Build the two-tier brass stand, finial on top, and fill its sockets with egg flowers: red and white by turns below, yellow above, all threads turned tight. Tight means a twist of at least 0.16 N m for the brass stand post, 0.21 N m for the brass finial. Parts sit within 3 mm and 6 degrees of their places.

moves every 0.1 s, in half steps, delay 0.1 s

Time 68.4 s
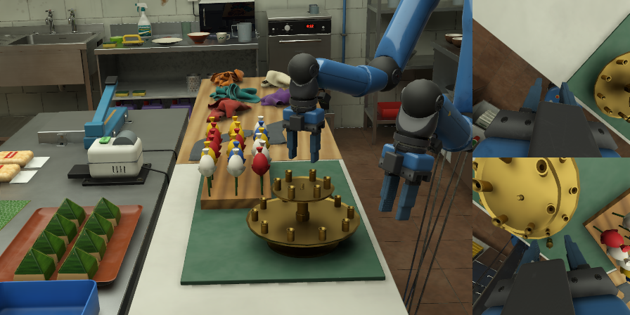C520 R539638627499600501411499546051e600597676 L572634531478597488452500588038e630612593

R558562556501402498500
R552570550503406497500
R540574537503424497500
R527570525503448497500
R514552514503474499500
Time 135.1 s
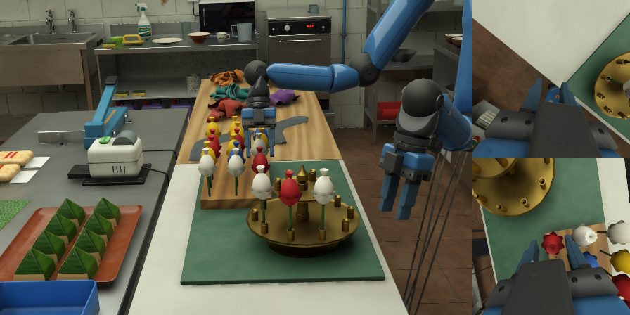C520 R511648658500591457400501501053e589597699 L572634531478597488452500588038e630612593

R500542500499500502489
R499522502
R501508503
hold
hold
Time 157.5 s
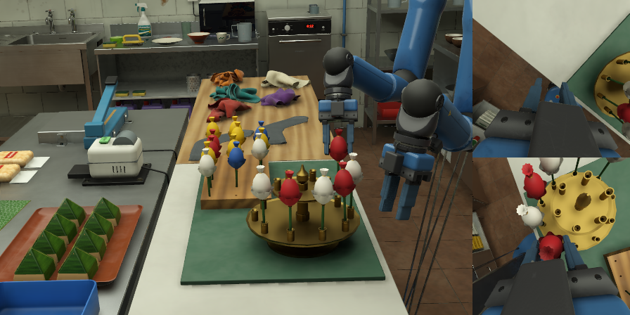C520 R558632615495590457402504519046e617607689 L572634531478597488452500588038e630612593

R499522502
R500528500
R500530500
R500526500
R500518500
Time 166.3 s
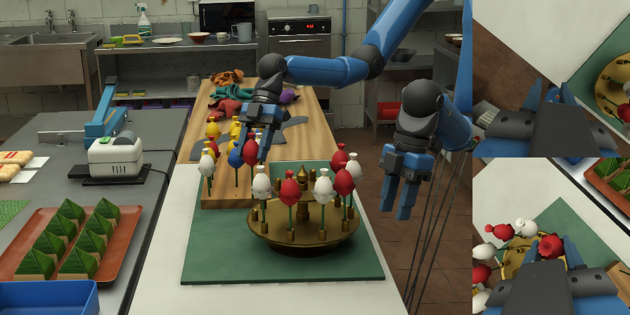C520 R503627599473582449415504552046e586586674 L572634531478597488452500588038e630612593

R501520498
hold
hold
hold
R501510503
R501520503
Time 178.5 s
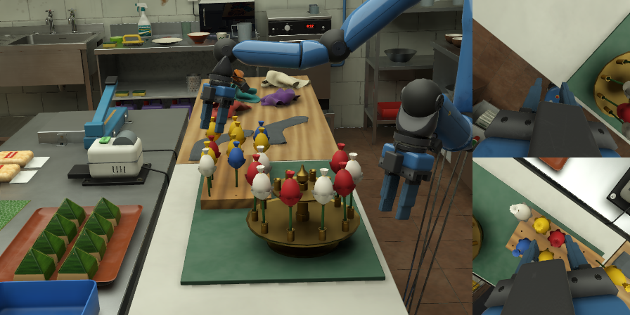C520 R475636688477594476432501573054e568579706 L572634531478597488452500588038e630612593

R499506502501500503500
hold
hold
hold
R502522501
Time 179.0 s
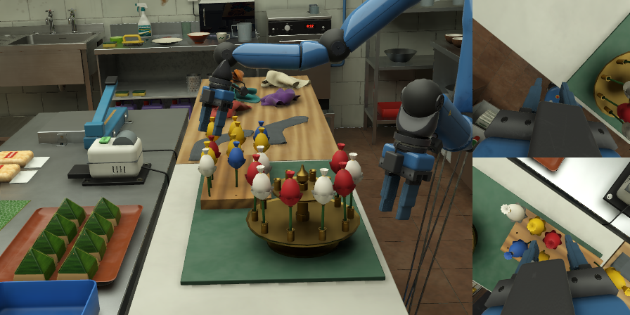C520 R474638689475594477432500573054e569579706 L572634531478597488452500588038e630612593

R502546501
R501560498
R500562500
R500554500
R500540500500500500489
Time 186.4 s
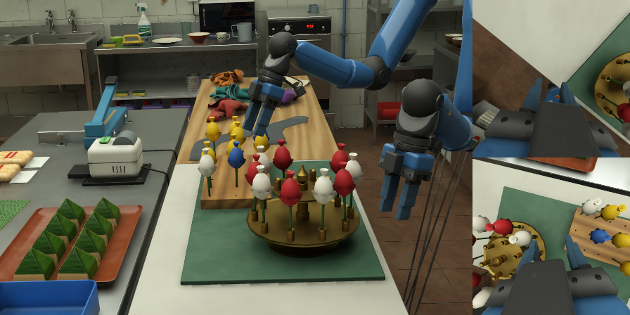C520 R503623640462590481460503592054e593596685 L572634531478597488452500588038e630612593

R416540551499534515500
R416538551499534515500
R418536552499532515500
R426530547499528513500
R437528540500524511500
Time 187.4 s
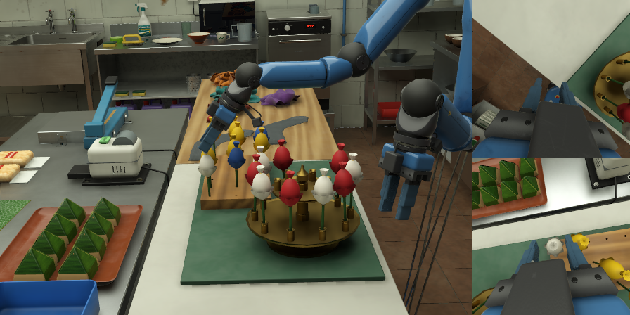C520 R471638659443582501502500600054e580587687 L572634531478597488452500588038e630612593

hold
R502522501
R502544501
R502558501
R500562500
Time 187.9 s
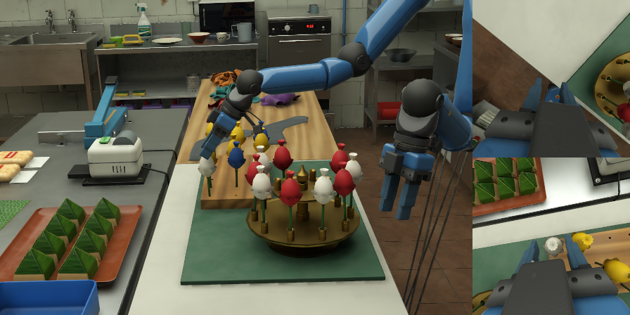C520 R471646659443582501502500600054e579586687 L572634531478597488452500588038e630612593

R502556501
R502540501500500500489
R500522500
R500508500
hold
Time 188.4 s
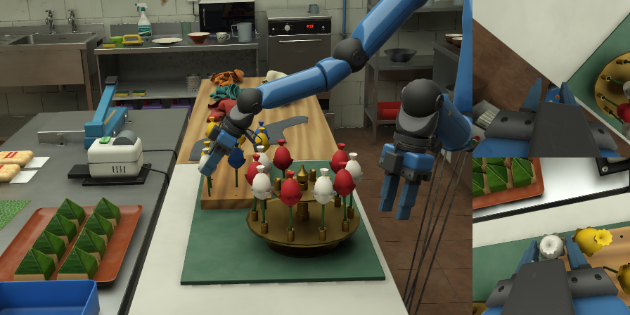C520 R471655659443582501502500600054e576583686 L572634531478597488452500588038e630612593

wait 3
R500500500500500500493
R500500500500500500504
hold
hold
R502476501
R502450501501500498500
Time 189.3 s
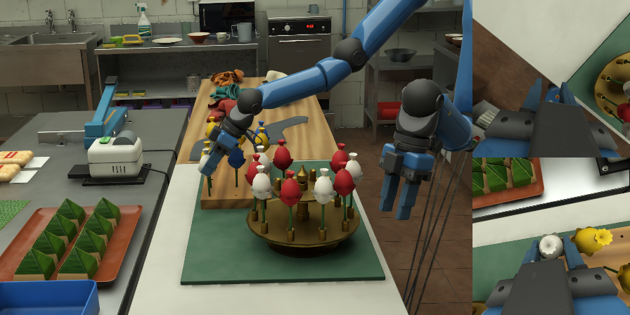C520 R472655659443582501502500600047e576583686 L572634531478597488452500588038e630612593

R511428500501496498500
R524418499501492496500
R554432493501486498500
R579454485500478500500
R595474481502472501500
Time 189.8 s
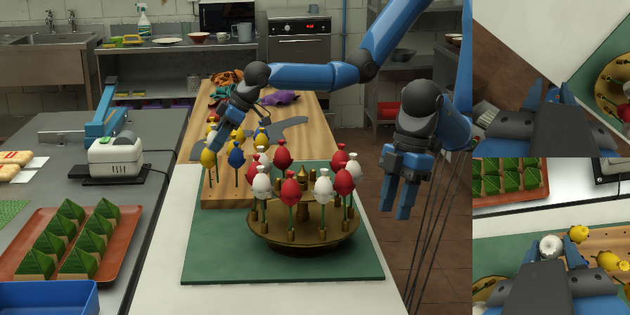C520 R480637658444583497493500600047e585592689 L572634531478597488452500588038e630612593

R598482478502470501500
R599486471502468501500
R596488466500466500500
R595488459500466500500
R595488453500466500500
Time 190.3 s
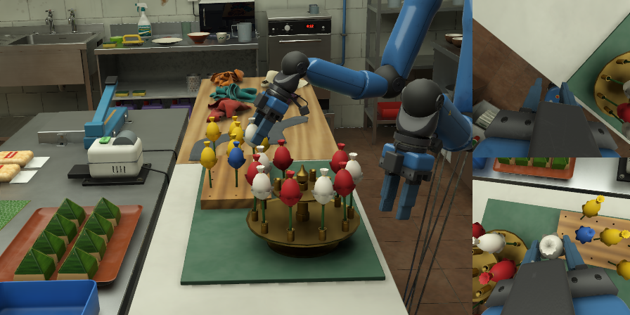C520 R509632650447583479461498592047e609606695 L572634531478597488452500588038e630612593

R593488448500466500500
R591488443500464500500
R586488439499464502500
R580488436499466502500
R570490441500468500500
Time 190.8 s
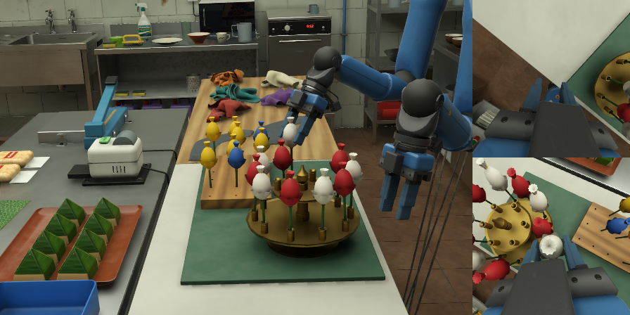C520 R534628634456582464434497575047e621610697 L572634531478597488452500588038e630612593

R557496451500474500500
R537510469500484500500
R518522486
R506518496498498499500
R501508498
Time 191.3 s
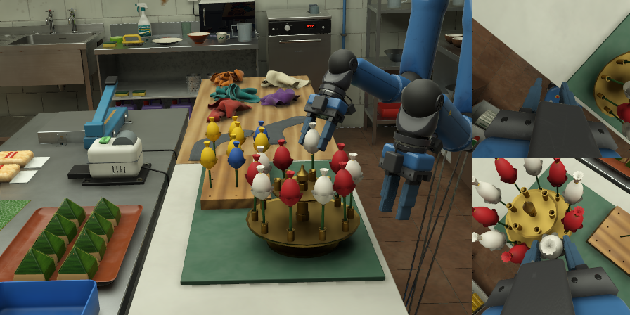C520 R542631627461582459425497566047e624611697 L572634531478597488452500588038e630612593

hold
R500500500
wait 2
R502508501499500502500
R502518501
R502530501
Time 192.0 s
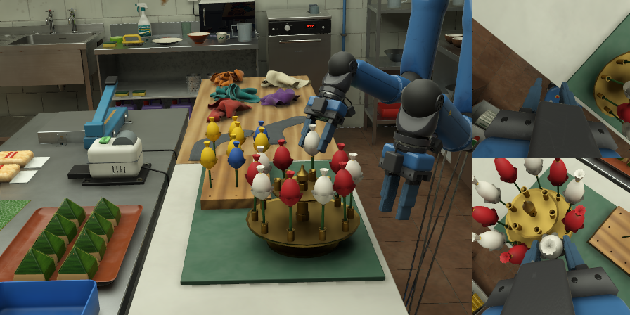C520 R542632627460582458425497566047e625611698 L572634531478597488452500588038e630612593

R500534500
R500532500
R500524500
R502512501
R502502501
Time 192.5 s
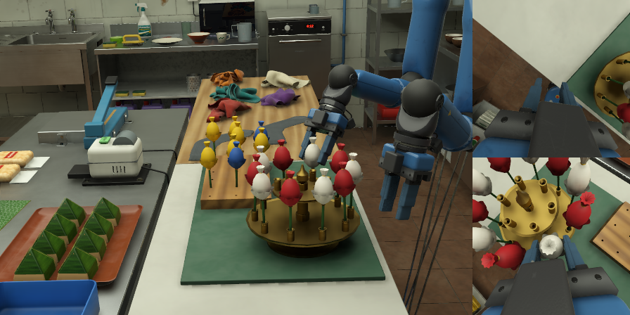C520 R542640627460581458425497566047e627611700 L572634531478597488452500588038e630612593

hold
hold
R500500500500500500510
R500500500500500500507
hold
hold
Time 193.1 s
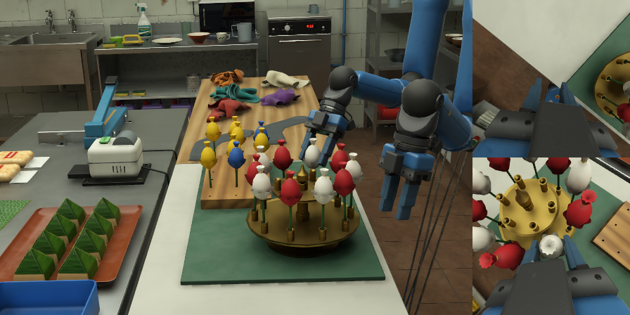C520 R543641627460581458425497566056e627611700 L572634531478597488452500588038e630612593

R500486500
R500462500
R497434503
R491412507
R475410516
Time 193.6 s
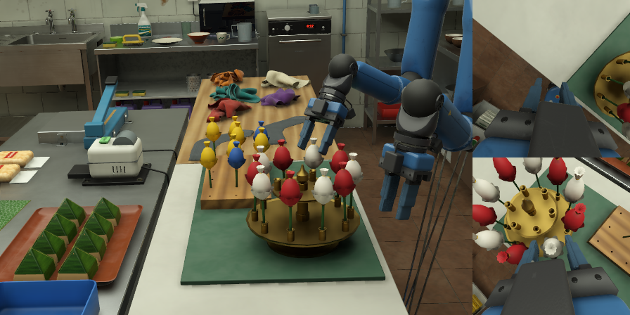C520 R542627628460581457425497566054e624610697 L572634531478597488452500588038e630612593

R452424531
R433450545501500498500
R422480553501498496500
R416506558
R413518559499500497500
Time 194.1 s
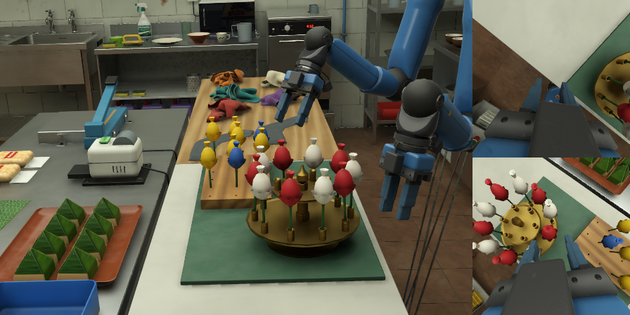C520 R526616638462582457424498565054e612607695 L572634531478597488452500588038e630612593

R416524558
R418524558501500498500
R418524558
R416522558501502498500
R416522558
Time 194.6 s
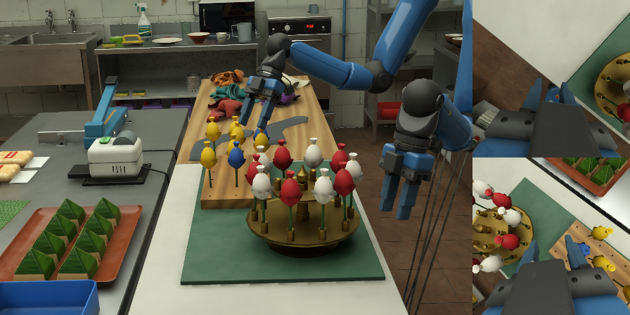C520 R503623654464583457424500565054e598602698 L572634531478597488452500588038e630612593

R416520558501500498500
R416520558
R416518558501500498500
R425526550
R442538540499502504500
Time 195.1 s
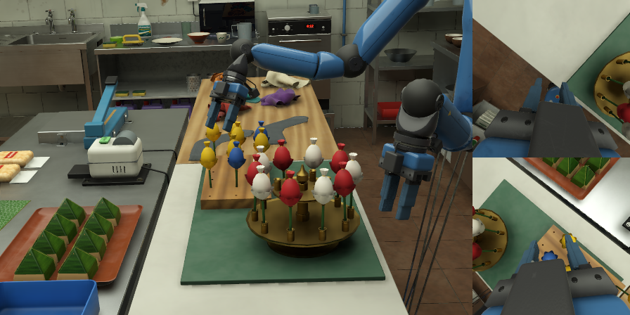C520 R479629670466584457424502564054e580590702 L572634531478597488452500588038e630612593

R463542524498502506500
R483534511500502506500
R497520501
hold
hold
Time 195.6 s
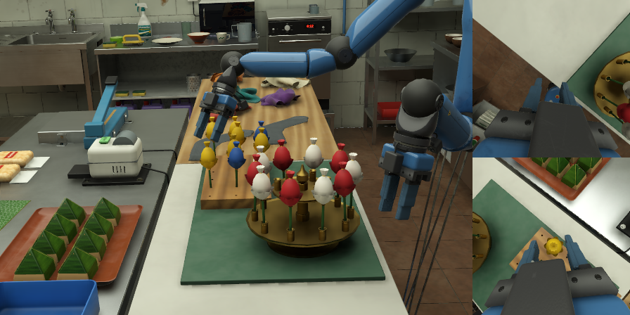C520 R472637674463582456424500565054e574585705 L572634531478597488452500588038e630612593

hold
R500502500
R500514500
R500532500
R500550500
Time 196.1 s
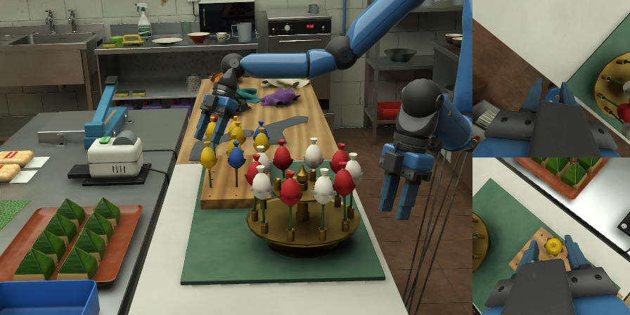C520 R472640674463582457424500565054e574585705 L572634531478597488452500588038e630612593

R502562501
R502560501
R502550501
R500532500499500502488
R500516500
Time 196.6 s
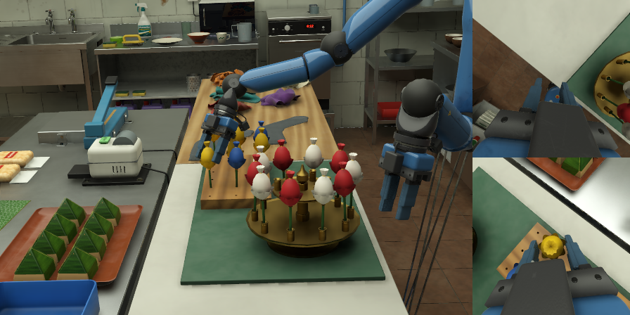C520 R472655674463582456424500565054e570580705 L572634531478597488452500588038e630612593

hold
hold
hold
hold
hold
R502500501500500500495
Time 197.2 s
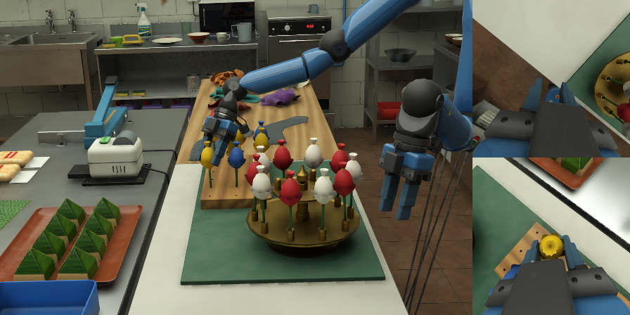C520 R472656674462582456424500565046e569580705 L572634531478597488452500588038e630612593

hold
hold
hold
R500476500
R499448502499500502500
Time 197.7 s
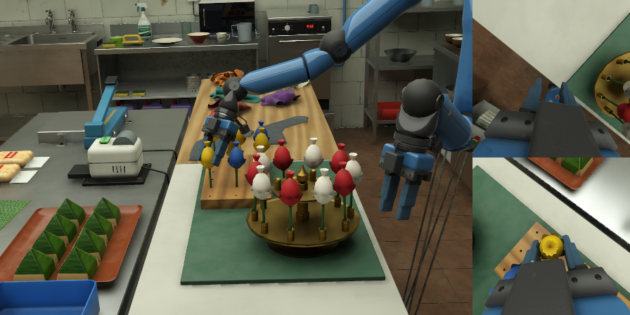C520 R472655674462582456424500565046e570580705 L572634531478597488452500588038e630612593

R500420500500500504500
R507406494500500504500
R519404477
R533414459499498502500
R546430443500494500500
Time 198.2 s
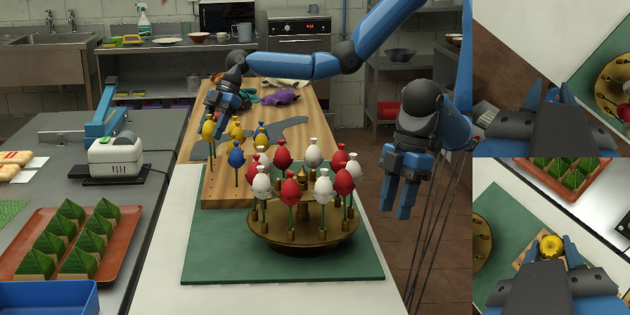C520 R475633671460581457424497565046e577588704 L572634531478597488452500588038e630612593

R554444431501494498500
R557452425501494498500
R559456424503492497500
R560460422503492497500
R560462422501494496500
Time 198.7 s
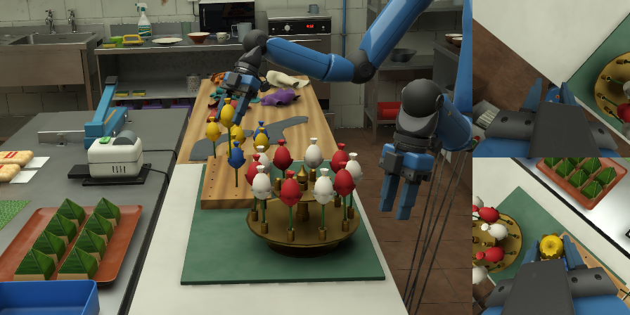C520 R490618653463582456421497561046e585594697 L572634531478597488452500588038e630612593

R561462420501494498500
R561466420503492499500
R562470421503492497500
R561470420501492496500
R561472419501494498500
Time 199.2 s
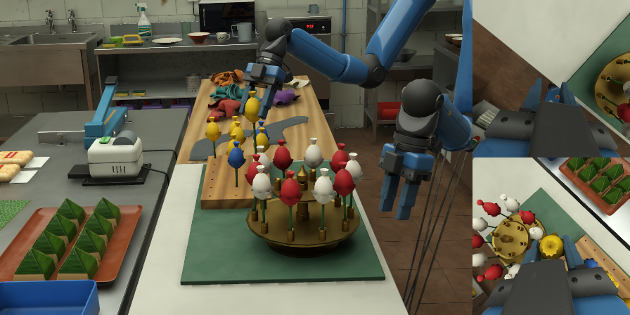C520 R509608629468584456417497555046e591595686 L572634531478597488452500588038e630612593

R561476419503494499500
R563480419503492499500
R561482419500492500500
R562486417503494499500
R562488417503494499500
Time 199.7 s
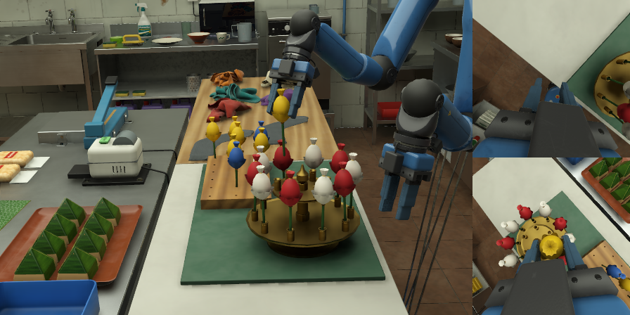C520 R526603606471585456414497550046e596594675 L572634531478597488452500588038e630612593

R561490419500492500500
R558496422500492500500
R548516435499494502500
R536536452497496503500
R518542475495498502500
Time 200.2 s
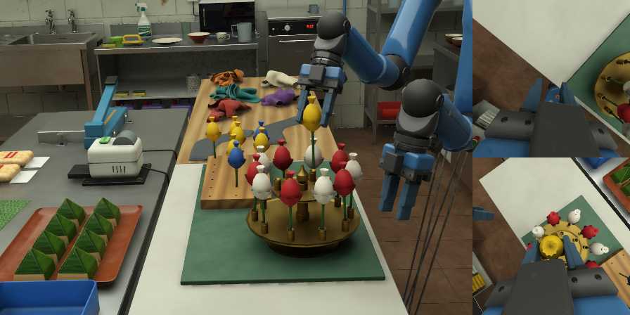C520 R539605588473585455411496545046e601592667 L572634531478597488452500588038e630612593

R505536493495500502500
R500522500
R500510500
hold
hold
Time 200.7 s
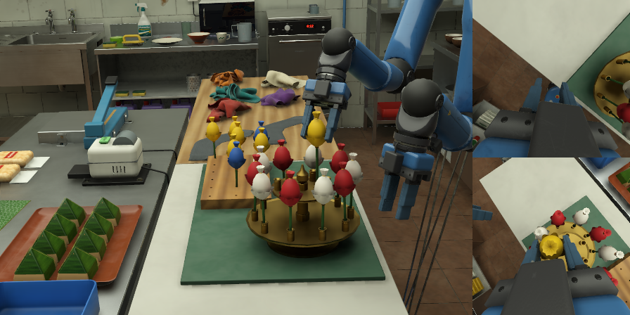C520 R540611586472583452411496545046e604595669 L572634531478597488452500588038e630612593

R502498501
hold
hold
R500502500499500502500
R500508500497500503500
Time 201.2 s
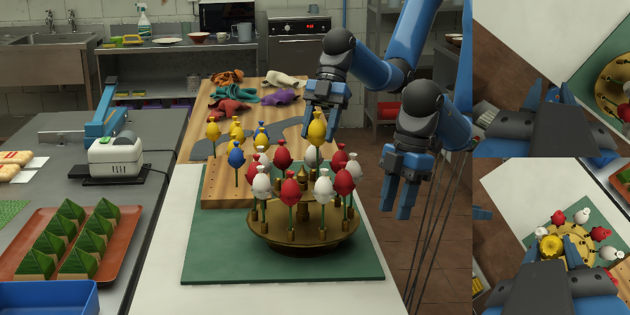C520 R540611586472583452411496545046e604595669 L572634531478597488452500588038e630612593

R502516501
R500520500499500502500
R500528500
R500530500
R502526501
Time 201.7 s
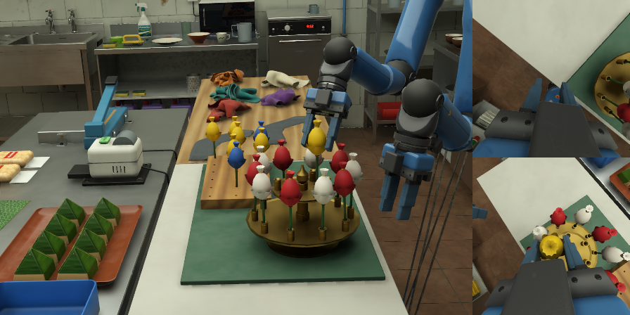C520 R540617585471582452411495545046e606597670 L572634531478597488452500588038e630612593

R500518500
R500508500
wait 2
R502500501500500500510
R500500500500500500508
hold
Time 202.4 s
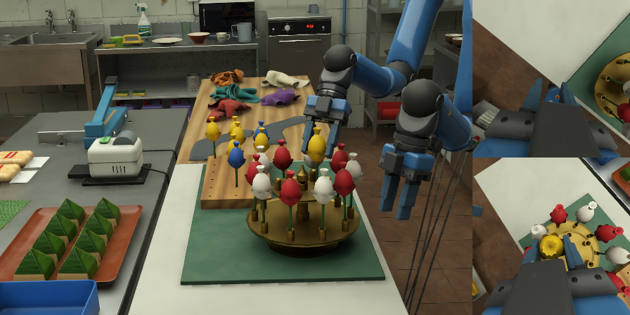C520 R540621585470582451411495545046e607598672 L572634531478597488452500588038e630612593

hold
hold
hold
R501484503
R500460504
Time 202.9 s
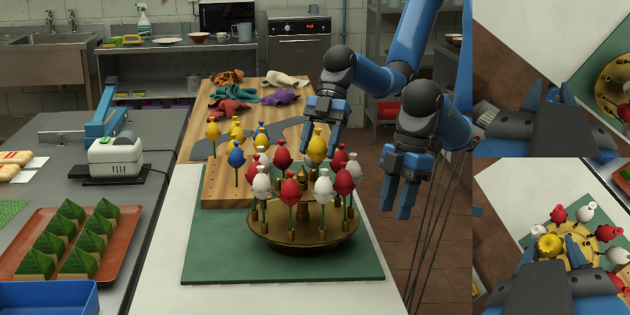C520 R540619586471582452411495545054e607598671 L572634531478597488452500588038e630612593

R502438518500504500500
R502426539501508498500
R502440567501514498500
R503474593503518499500
R503502608503522497500
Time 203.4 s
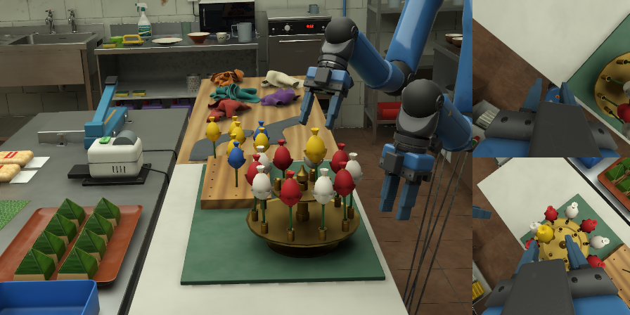C520 R541605596467583454415495552054e606598672 L572634531478597488452500588038e630612593

R502518612503522497500
R503526610503522497500
R501530610503524497500
R496530610503526497500
R492530610504526495500
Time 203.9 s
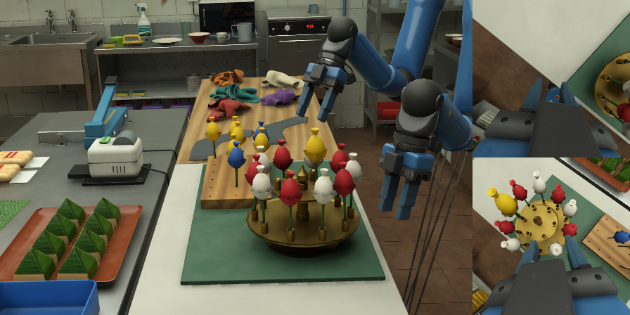C520 R541611627461584464428496569054e614606688 L572634531478597488452500588038e630612593

R488532609502526494500
R483534607501528496500
R478534607503530497500
R473532605503532497500
R467532603501532496500
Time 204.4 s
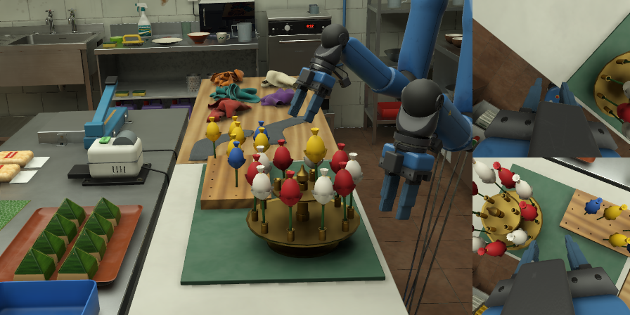C520 R536620659456587478451497587054e623611702 L572634531478597488452500588038e630612593

R463534602502534494500
R458536599502534494500
R453536595500536496500
R449536594500536496500
R446536591500536496500
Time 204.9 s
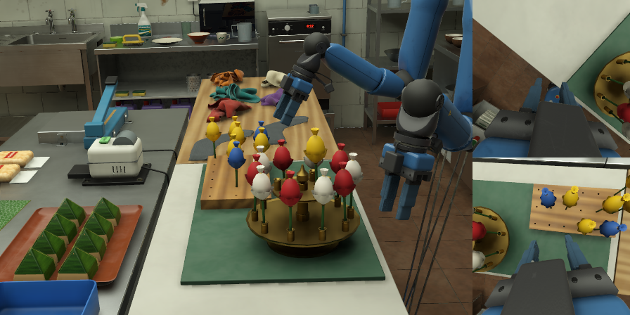C520 R525629683455589490478499597054e622611705 L572634531478597488452500588038e630612593

R448534585500536496500
R451530578501532496500
R462524560501526498500
R476516540500518500500
R486506520500508500500
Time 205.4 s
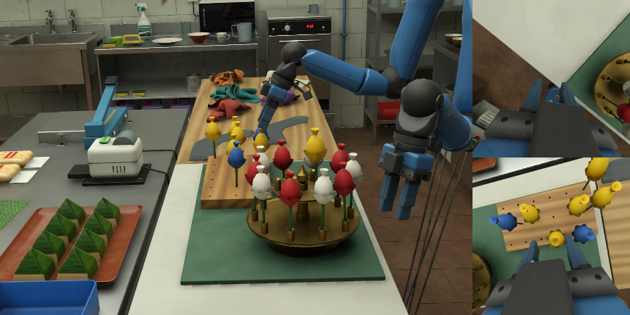C520 R513637704457590502506500600054e614609707 L572634531478597488452500588038e630612593

R495502507
hold
hold
hold
R500520500
R503544499
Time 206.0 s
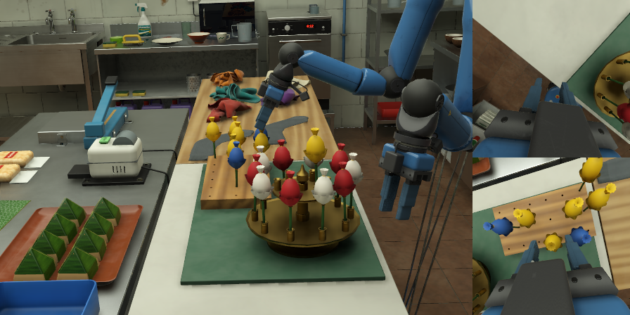C520 R512638705458590503508500600054e613609708 L572634531478597488452500588038e630612593

R503560499500502500500
R502562501
R500554500
R500540500500500500488
R500524500
